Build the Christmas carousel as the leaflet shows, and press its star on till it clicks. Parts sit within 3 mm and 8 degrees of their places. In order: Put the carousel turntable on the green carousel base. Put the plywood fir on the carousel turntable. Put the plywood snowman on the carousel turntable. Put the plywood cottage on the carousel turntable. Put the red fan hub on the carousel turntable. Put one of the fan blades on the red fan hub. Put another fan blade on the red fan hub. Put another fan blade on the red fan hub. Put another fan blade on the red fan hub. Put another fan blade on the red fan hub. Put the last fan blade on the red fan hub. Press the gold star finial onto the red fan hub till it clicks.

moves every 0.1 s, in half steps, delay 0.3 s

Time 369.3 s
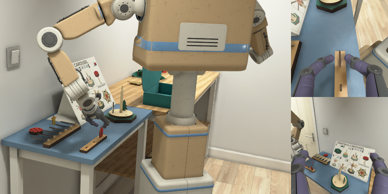C516 R543556753402507480480502598126t500426646i500574647e642567725 L461653663522571567595500468020t500518646i500481647e418555614

hold
hold
Lt500498500i500503500
Lt500495500i500506500
hold
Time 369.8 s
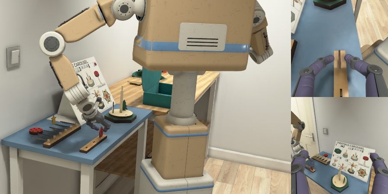C516 R543556753402507480480502598126t500426646i500574647e642567725 L462657664523571567595500468020t500518646i500481647e420559617

Lt500495500i500506500
Lt500495500i500506499
Lt500495500i500506499
Lt500495500i500506500
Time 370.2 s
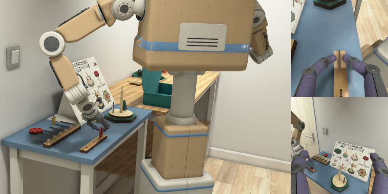C516 R543556753402507480480502598126t500426646i500574647e642567725 L462657665523571567595500468011t500514646i500486647e419559617

Lt500498500i500502500
Lt500493497i500510495
Lt500484491i500524486
Lt500476485i500535476
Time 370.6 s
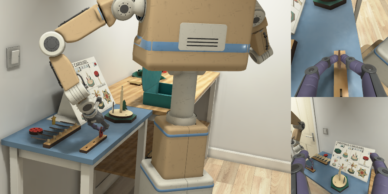C516 R543556753402507480480502598126t500426646i500574647e642567725 L462657665523571567595500468001t500509646i500491647e419559617

L502490499t500476485i500534476
L503478503i500535476
L509474526501506502500
L520478558503514503500
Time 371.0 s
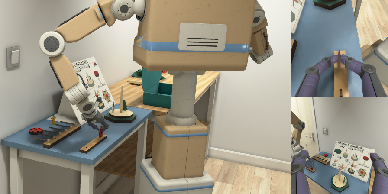C516 R543556753402507480480502598126t500426646i500574647e642567725 L462656665523571567595500468000t500507645i500493646e419559617

L528482581503518503500
L531484593503520505500
L531484597503522505500
L531482597505522506500e496504561
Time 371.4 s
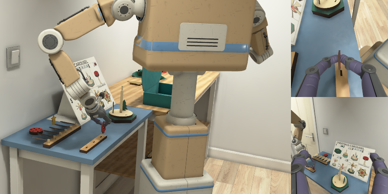C516 R543556753402507480480502598126t500426646i500574647e642567725 L465652673526570566592502462000t500507645i500493646e418557619

L533484600505522506500
L532484602502522507500
L531486597502522507500
L531486599503522505500
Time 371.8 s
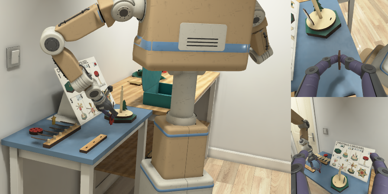C516 R543556753402507480480502598126t500426646i500574647e642567725 L472649694533570564585507448000t500507645i500493646e417558629

L527488590503520505500
L525488576503516505500
L514496552501510502500e516500551
L503504530502506501500
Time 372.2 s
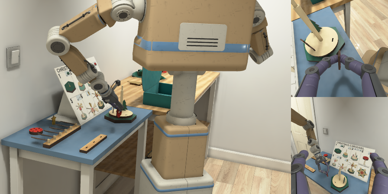C516 R543556754402507480480502598126t500426646i500574647e642567725 L478647716540570559575512435000t500507645i500493646e419559644

L498504512
hold
L499498498
hold
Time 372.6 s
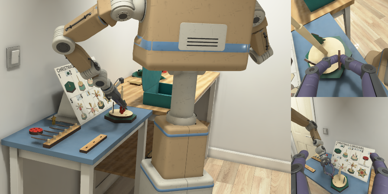C516 R543556754402507480480502598126t500426646i500574647e642567725 L481647727543570557570514430000t500507645i500493646e422560655

hold
hold
hold
L499500496
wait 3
L514500515496496501500
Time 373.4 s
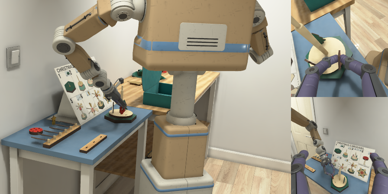C516 R543556754402507480480502598126t500426646i500574647e642567725 L481647727543570557570514430000t500507645i500493646e422560655

L525504528494492500500
L528504531
L522504525
L514504515
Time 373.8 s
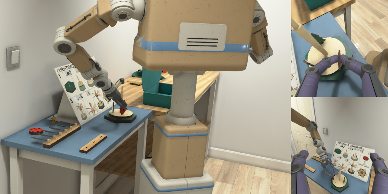C516 R543556753402507480480502598126t500426646i500574647e642567725 L482648729542571557571513431000t500507645i500493646e423561656

L505504504
L502502499
L501500498
L503500497
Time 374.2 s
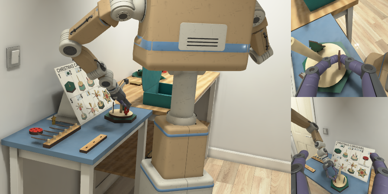C516 R543556754402507480480502598126t500426646i500574647e642567725 L486650734541571557573512432000t500507645i500493646e427563661

L504500495
hold
L502498494
L499498498493500494500
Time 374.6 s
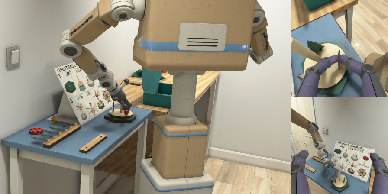C516 R543556754402507480480502598126t500426646i500574647e642567725 L487650733541571557573512432000t500507645i500493646e428564661

L495500503487500488500
L494500505487500488500
L495500503489500488500
L495502503492500491500
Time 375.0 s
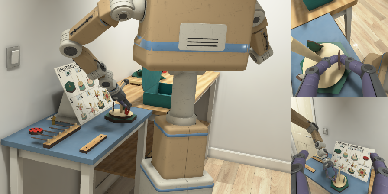C516 R543556753402507480480502598126t500426646i500574647e642567725 L487650733543572555573508432000t500507645i500493646e428564661

L496504501495500494500
L498508499496500499500
L501510498
hold
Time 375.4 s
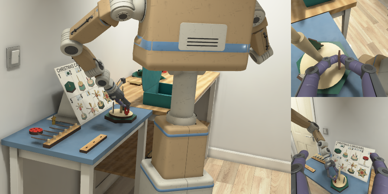C516 R543556754402507480480502598126t500426646i500574647e642567725 L486650734549572550573498432000t500507645i500493646e428563663

Lt500478488
hold
hold
L500502494
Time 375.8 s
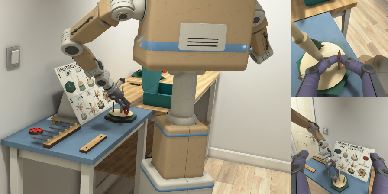C516 R543556753402507480480502598126t500426646i500574647e642567725 L485650735549572549573497432000t500506644i500493646e429563664

L500494494
L500488492501500502500e493490502
L500484487507500504500
L496488480513500512500
L492494470520498518500
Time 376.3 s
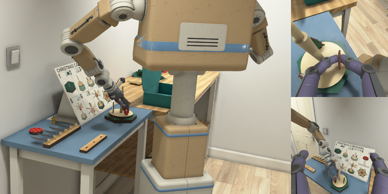C516 R543556754402507480480502598126t500426646i500574647e642567725 L485650734549572549573497432000t500507645i500493646e428562664

L493496467521498519500
L493496469520500517500
L492496477515500513500
L495496482512498510500
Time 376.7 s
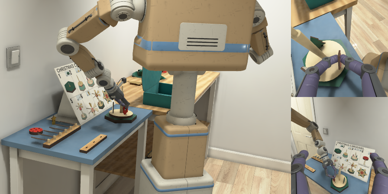C516 R543556754402507480480502598126t500426646i500574647e642567725 L484648730541571557573511433000t500507645i500493646e425562659

hold
hold
L501498498
hold
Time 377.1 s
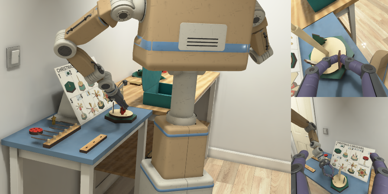C516 R543556754402507480480502598126t500426646i500574647e642567725 L482648726535568564572524435000t500507645i500493646e424564653

L502500501
L508502515499502498500
L516506530497504495500
L519506535
L517504528
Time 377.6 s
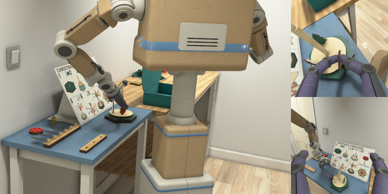C516 R543556754402507480480502598126t500426646i500574647e642567725 L483648726535568564572524435000t500507645i500493646e424564653

L512502516
L505502506
L502506501
L501506498
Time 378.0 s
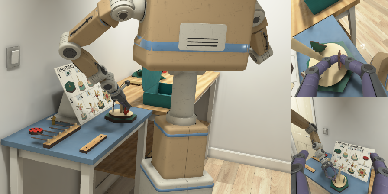C516 R543556754402507480480502598126t500426646i500574647e642567725 L486650733537568563572522434000t500507645i500493646e428566658

L499506498
hold
hold
L499500496
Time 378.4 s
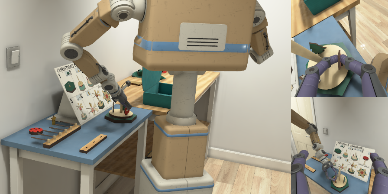C516 R543556753402507480480502598126t500426646i500574647e642567725 L487650734537568563572522434000t500507645i500493646e429567659

L499496496e496492507
hold
L501498496
L502498494
L504500493
